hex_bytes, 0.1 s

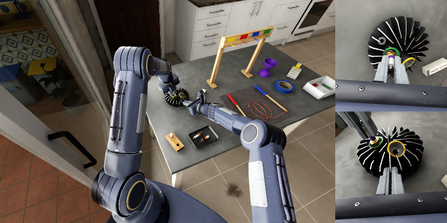R 104 701 626, -56 47 68, 77 0 63, 3. L 26 655 660, 23 95 20, 78 -31 55, 10. Camera 1532, 0 78 62, 100 1 0

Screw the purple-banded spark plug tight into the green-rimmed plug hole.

800800800800800800FF37FF80180080E8117FBCEC
